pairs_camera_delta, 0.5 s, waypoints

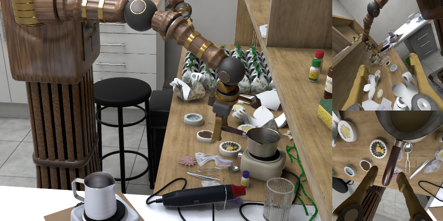R 157 52 1242, -6 74 67, -39 60 -70, 48. L 44 -305 1645, -14 57 -81, -91 25 34, 100. Camera 704, 1 -90 -44

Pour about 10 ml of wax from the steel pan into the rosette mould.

R: position x=+2 y=+2 z=+3 rotation rx=+0.0 ry=+0.1 rz=-0.3 | L: position x=+0 y=+0 z=+0
